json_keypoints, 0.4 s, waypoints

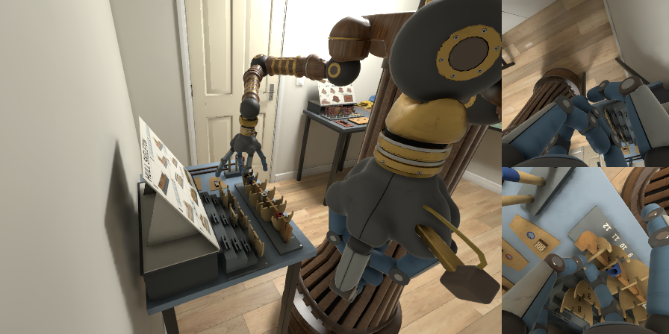R 466 -317 106, 8 0 -100, -4 100 -1, 0, tips 0 -10 179, 116 0 177, 0 11 179, -116 0 177. L 581 411 357, -1 0 -100, 94 35 -1, 5, tips 0 17 168, -25 0 113, -1 -7 177, 15 0 151. Base. Camera 812 544 645, -36 -80 -49, -92 39 4
{"right": {"points": [456.1, -316.2, 225.6, 466.4, -326.9, 106.0, 465.6, -306.4, 105.9], "thumb": [0.0, -9.6, 178.8], "index": [115.9, 0.1, 177.1], "middle": [-0.2, 10.5, 179.0], "ring": [-115.6, 0.0, 176.9]}, "left": {"points": [581.9, 410.5, 476.8, 592.7, 415.2, 356.7, 569.4, 406.6, 356.9], "thumb": [0.0, 17.1, 167.8], "index": [-25.2, 0.1, 113.0], "middle": [-0.5, -7.4, 177.4], "ring": [15.1, 0.3, 151.5]}, "base": [0.0, 0.0, 0.000]}

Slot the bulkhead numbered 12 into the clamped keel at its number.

{"right": {"points": [455.3, -316.4, 225.3, 465.7, -330.3, 105.8, 464.8, -303.6, 105.6], "thumb": [0.0, -12.7, 177.9], "index": [115.8, 0.1, 177.2], "middle": [-0.7, 13.3, 178.3], "ring": [-115.2, 0.0, 177.1]}, "left": {"points": [582.1, 410.5, 476.7, 593.0, 415.3, 356.6, 569.4, 406.6, 356.8], "thumb": [0.0, 17.2, 167.3], "index": [-26.3, 0.0, 113.5], "middle": [-0.4, -8.1, 176.7], "ring": [17.5, 0.3, 149.2]}, "base": [0.0, 0.1, 0.000]}
